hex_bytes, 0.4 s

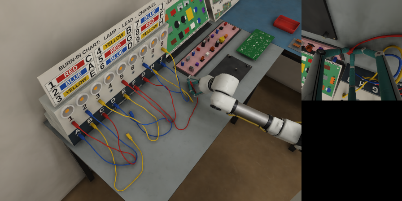R 209 945 768, -32 73 60, -89 -1 -46, 7, tips 0 -14 199, 4 6 196, -6 5 198. Base. Camera 957, 1 82 58, 100 -1 0

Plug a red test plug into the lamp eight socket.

6CA8096B0795828771F298007BE81F85581482A79181383C800800800
